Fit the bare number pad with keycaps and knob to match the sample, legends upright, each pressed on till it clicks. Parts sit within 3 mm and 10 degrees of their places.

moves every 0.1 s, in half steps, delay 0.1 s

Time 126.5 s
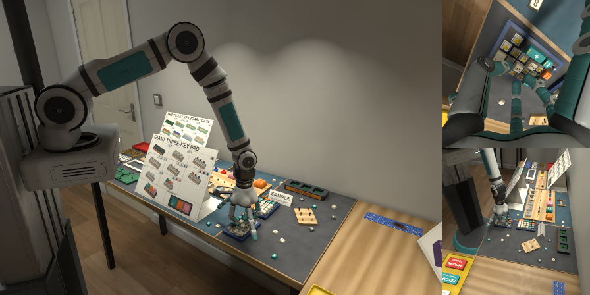C520 R518646459500600500585500553027t500478646i613464629m513517646r487517646l388464630e474492447

R502486504502492499500t500492500m505506500r495507500
R506486512506480495500t500490500m506509500r493509500
R511490521510468488500t500491500m505508500r494508500
R513492525511462487500
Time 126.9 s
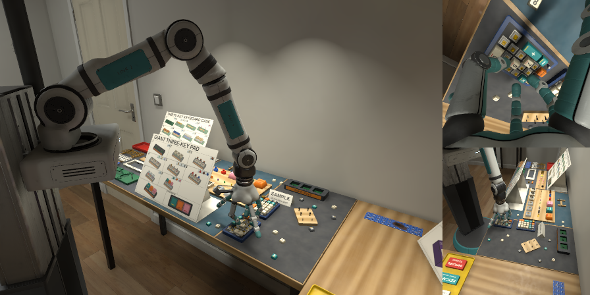C520 R519644463504600504576494564046t500468646i613464629m518525646r482525646l388464630e473490447

R512496523511464487500
R508498516514474488500
R504502507514486488500
R502506499
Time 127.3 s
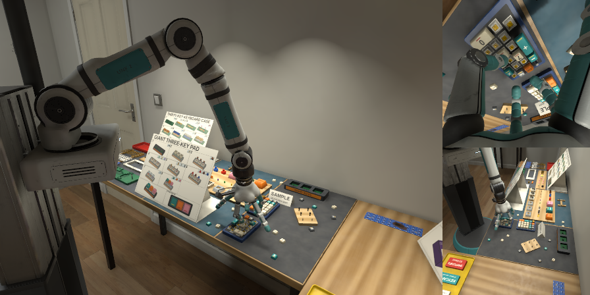C520 R522644467511598515561481577052t500466646i613464629m520528646r480528646l388464630e473490446

R498512496
R499514498
R498514496
R495514494
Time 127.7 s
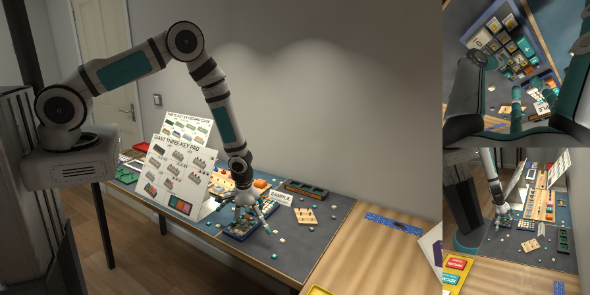C520 R522647467512598516561480577052t500466646i613464629m520528646r480528646l388464630e474492446

R491514491t500499501
R489520492
R489522492
R491526496t500490505
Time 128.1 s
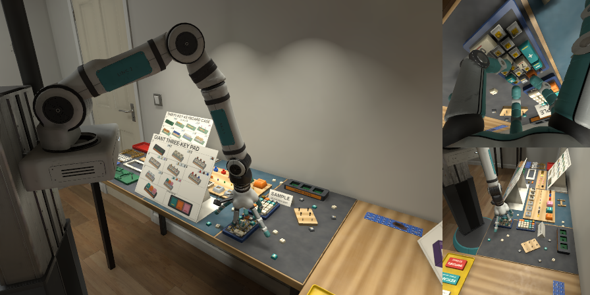C520 R520648465512598515561481577045t500476641i613464629m520528646r480528646l388464630e475493445

R494528497t500485507
R493530499t500480509
R494534501t500476511
Rt500471513r500498500
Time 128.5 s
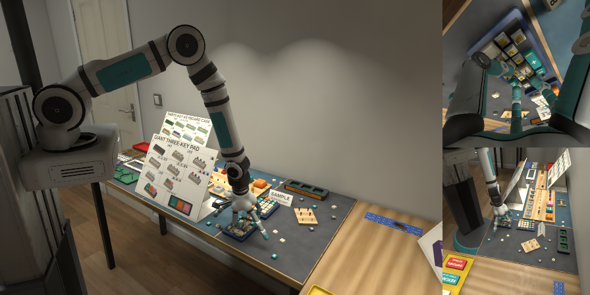C520 R519650464513598515561481577043t500482637i613464629m520528646r480530647l388464630e475494445

R497528504t500467515
R502516508t500463515r501495499
R506502511t500460515r501495499
R510494515t500460513
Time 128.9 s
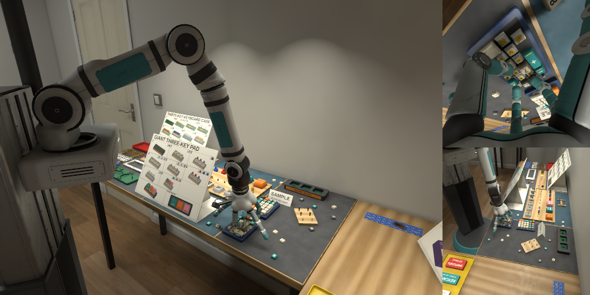C520 R520649464512598515561481577045t500477642i613464629m520528646r480527646l388464630e475493445

R512488514t500462509r500499500
R506478508t500466506r500501500
R500470500
R509464495t500500499
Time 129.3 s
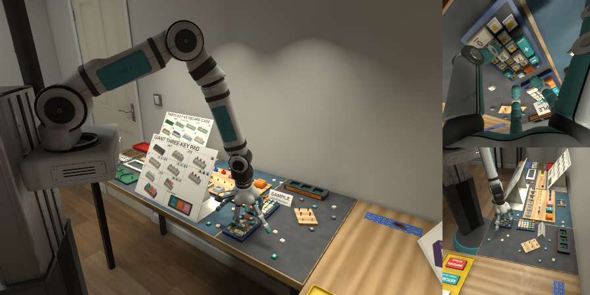C520 R522644467512598515561481577069t500440651i613464629m520528646r480527646l388464630e473490445

R514464493t500521497
R510478493t500525496
hold
Rt500508498
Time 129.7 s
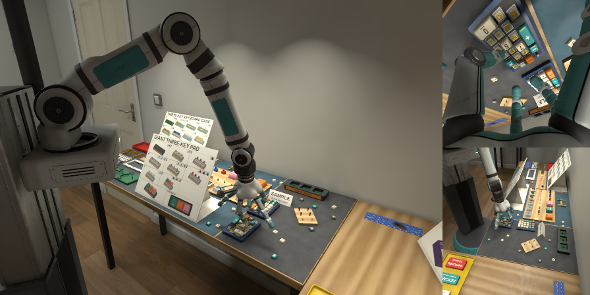C520 R524639466512598516561480577054t500463648i613464629m520528646r480527646l388464630e472487444

Rt500503499
hold
hold
R501498497502496499500
R503500496500490500500
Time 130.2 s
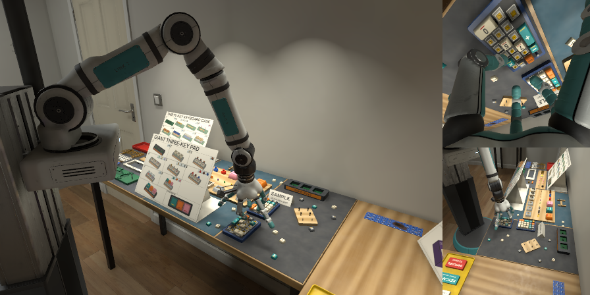C520 R524639466512598516560480578052t500465647i613464629m520528646r480527646l388464630e472487444

R511500490495478503500
R519502485488464506500
R531502477484444508500
R541504470483428507500
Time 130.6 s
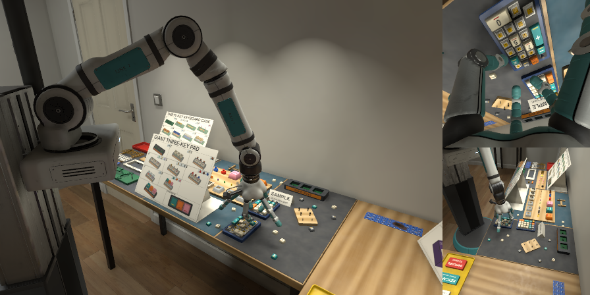C520 R528640463504599511536489592052t500465647i613464629m520528646r480527646l388464630e474490443

R547506464483416502500
R549506463484408499500
R550504462490406498500
R550504462496406497500
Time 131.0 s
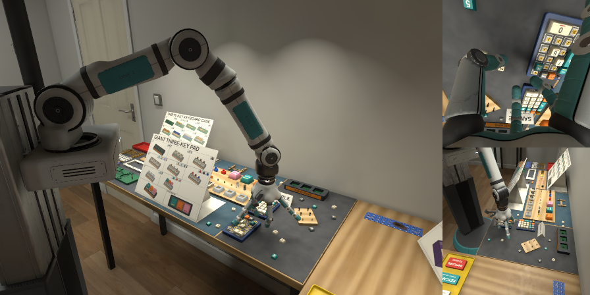C520 R539641455499600501470499596052t500465647i613464629m520528646r480527646l388464630e478498441

R547508464499412498500
R541512467500420500500
R534514473500436500500
R522518482501454497500
